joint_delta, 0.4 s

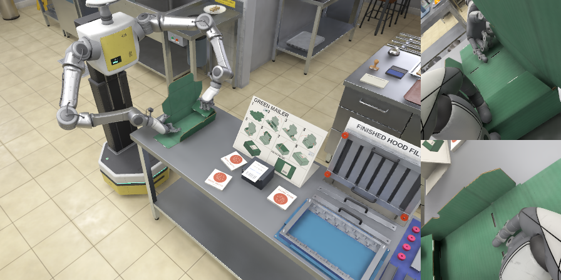R joints 39 50 -65 113 44 -27 132, 586 -25 45, -8 98 -21, 76 -8 -65, 59, tips 10 -1 134, 16 101 135, 7 47 80, -11 43 71. L joints 88 51 -118 72 -23 45 88, 658 175 59, 1 9 -100, 2 100 9, 3, tips 17 -32 122, 22 -56 108, 7 -47 76, -11 -44 68. Torso joints 745. Base. Camera 1724 -944 1245, -50 53 -68, 73 68 -1

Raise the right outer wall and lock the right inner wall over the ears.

R507500483484536509493508t500502500i490518494m500500500r500503504 L505481469485477492519497t500491497i497494513m500500499r500499498 T497 B500500500
